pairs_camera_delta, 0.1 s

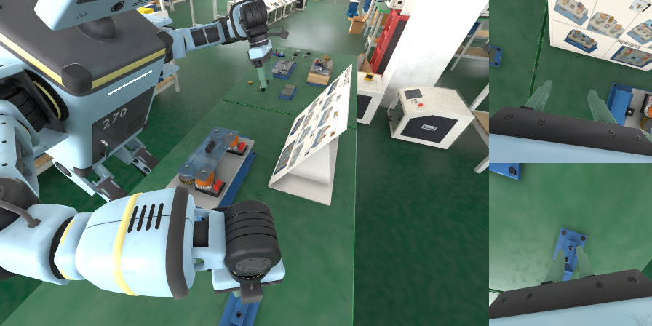R 2 244 427, -3 72 70, 99 -9 13, 23. L 84 -307 809, 27 77 58, -35 64 -69, 68. Base. Camera 533, 2 -72 -69

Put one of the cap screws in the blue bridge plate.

R: position x=-1 y=+17 z=+9 | L: position x=+0 y=+0 z=+0 rotation rx=+0.1 ry=+0.1 rz=+0.1 | base forward=+0 left=+0 turn_left=+0.0
